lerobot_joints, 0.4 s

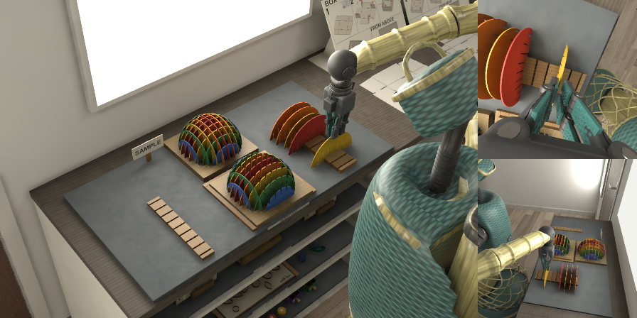R joints 132 52 58 132 111 77 -23, 528 -183 880, -1 -1 -100, -100 -5 1, 9. Torso joints 452. Base. Camera -450 907 2063, 59 -44 -67, -60 -80 0
{"j1.pos": 132.0, "j2.pos": 51.8, "j3.pos": 57.6, "j4.pos": 131.9, "j5.pos": 110.8, "j6.pos": 76.6, "j7.pos": -22.6, "grip.pos": 8, "t1.pos": 451.6, "forward.pos": 0.0, "left.pos": 0.0, "turn_left.pos": 0.0}

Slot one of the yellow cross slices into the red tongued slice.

{"j1.pos": 131.3, "j2.pos": 51.8, "j3.pos": 57.0, "j4.pos": 132.2, "j5.pos": 109.7, "j6.pos": 75.8, "j7.pos": -22.3, "grip.pos": 0, "t1.pos": 451.6, "forward.pos": 0.0, "left.pos": 0.0, "turn_left.pos": 0.0}
